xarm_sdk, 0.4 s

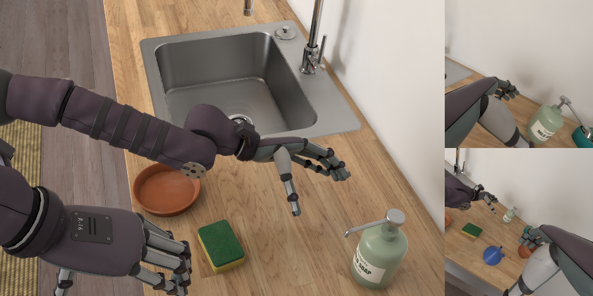R 515 -188 323, 0 0 -100, 100 0 0, 114, tips 15 -24 137, 21 109 141, 4 109 141, -13 110 136, -28 111 118. L 883 21 131, 42 -78 -45, -88 -47 -2, 114, tips 15 24 137, 21 -109 141, 4 -109 140, -13 -110 136, -28 -111 118. Camera 565 -496 837, 17 68 -71, 97 -24 0
right.set_servo_cartesian([515.4, -188.4, 322.7, 179.9, -0.1, 89.9])
right.set_gripper_position(850)
right.move_thumb(15.1, -24.4, 137.4)
right.move_index(21.1, 109.2, 140.6)
right.move_middle(3.9, 109.5, 140.5)
right.move_ring(-12.6, 110.0, 135.9)
right.move_little(-28.1, 111.1, 118.2)
left.set_servo_cartesian([882.8, 20.9, 131.2, -177.4, -63.0, -64.5])
left.set_gripper_position(850)
left.move_thumb(15.1, 24.4, 137.4)
left.move_index(21.0, -109.3, 140.6)
left.move_middle(4.0, -109.4, 140.5)
left.move_ring(-12.5, -110.0, 135.9)
left.move_little(-28.1, -111.1, 118.1)

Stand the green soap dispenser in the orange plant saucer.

right.set_servo_cartesian([515.2, -188.3, 322.7, 180.0, -0.1, 90.0])
left.set_servo_cartesian([912.3, -13.6, 95.8, -180.8, -69.9, -58.3])
